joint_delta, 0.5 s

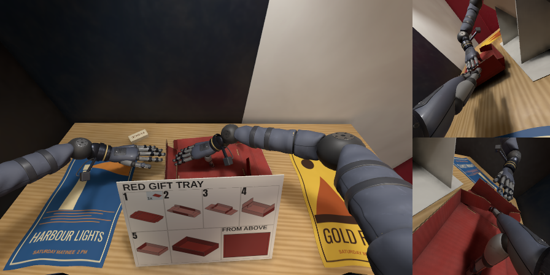R joints 69 21 -100 75 113 -37 -58, 509 32 817, 0 10 -99, -4 99 10, 96, tips 15 -15 122, 26 143 97, 4 154 101, -18 145 97, -38 124 85. L joints 52 66 -79 89 135 -45 -88, 479 265 850, 7 -26 -96, -23 93 -27, 29, tips 55 -104 75, 26 -141 100, 5 -154 101, -18 -145 97, -40 -121 88. Torso joints 732. Base. Head 0 49. Camera 127 0 1440, 66 0 -75, 0 -100 0

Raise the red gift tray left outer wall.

R488502509492509498480500t500503501i500500501m500500500r500500500l499503496 L472504513441534461430497t500500500i500500499m500504504r500500500l500498497 B500500500 E500501
